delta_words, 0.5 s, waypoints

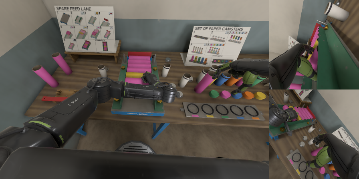R 364 314 249, 0 100 0, -37 0 93, 70, tips 15 4 124, 24 89 125, 6 90 125, -10 40 66, -21 39 59. L 63 501 396, -53 79 30, -5 32 -95, 92, tips 16 11 123, 24 -96 126, 6 -95 125, -10 -40 65, -22 -39 59. Base. Head 3 55. Camera 606, 0 82 57, 100 0 0

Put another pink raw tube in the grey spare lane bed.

R right 0 tipaway 0 open 1t500500500i500501500m500500500r500500500l500500500 L right 25 up 184 away 71 tipnear 18 cw 2 tipright 28 close 9t499491501i500500500r500500500l500500499 B500500500
